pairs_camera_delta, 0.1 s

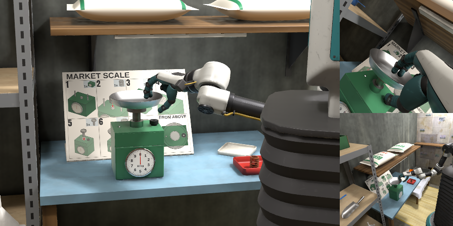R -41 -32 1622, -45 68 59, -59 -71 37, 43, tips 15 19 124, 24 76 125, 7 78 125, -10 40 59, -22 41 54. Base. Camera 620, 1 -97 -26

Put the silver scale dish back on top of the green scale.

position x=+11 y=-19 z=-12 grip=+47 thumb thumb_x=+0 thumb_y=-24 thumb_z=+1 index index_x=-1 index_y=+23 index_z=+0 middle middle_x=+0 middle_y=+22 middle_z=+0 ring ring_x=+0 ring_y=+1 ring_z=+3 little little_x=+1 little_y=-2 little_z=+5 | base forward=+0 left=+0 turn_left=+0.0
